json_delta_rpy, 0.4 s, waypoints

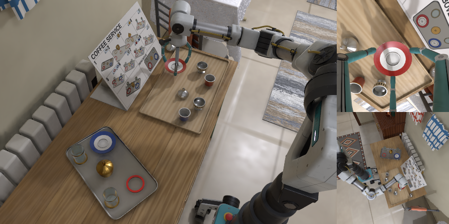R 562 -502 63, 0 -1 -100, 34 -94 1, 99, tips 0 -56 199, 48 28 200, -49 28 200. Base. Camera 263 473 1049, 18 -57 -80, -93 -37 5

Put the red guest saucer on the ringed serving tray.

{"arm": {"position": {"x": 0.3, "y": 172.2, "z": 10.2}, "rotation": {"roll": 0.1, "pitch": 0.0, "yaw": 29.9}, "grip": 0.48, "thumb": {"thumb_x": 0.0, "thumb_y": 4.6, "thumb_z": 0.0}, "index": {"index_x": -5.1, "index_y": -3.0, "index_z": -0.1}, "middle": {"middle_x": 5.7, "middle_y": -4.0, "middle_z": -0.1}}, "base": {"forward": 0.0, "left": 0.1, "turn_left": 0.0}}
